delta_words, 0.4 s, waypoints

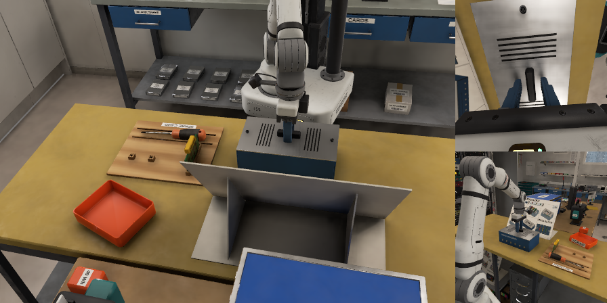R 105 726 861, 0 100 -1, 24 1 97, 33. Camera 1712, -5 67 74, 100 7 0

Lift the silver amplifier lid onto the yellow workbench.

R up 1 tipaway 0 close 32
